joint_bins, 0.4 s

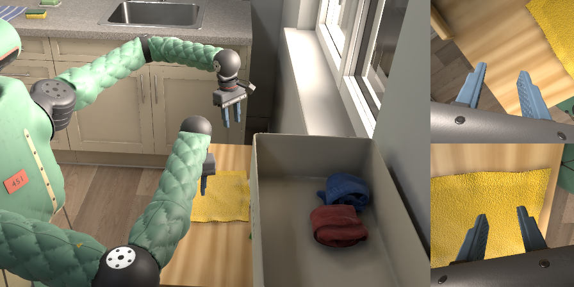R joints 95 11 -90 111 -84 89 162, 566 191 85, -2 -1 -100, -89 -46 2, 37. L joints 66 86 -52 123 93 -94 6, 588 511 147, 14 -5 -99, -51 -86 -3, 40. Torso joints 463. Camera 897 -751 933, -23 79 -56, 96 29 3

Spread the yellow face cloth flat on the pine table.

128 126 128 106 131 131 119 86 138 105 112 122 119 117 95 87 128
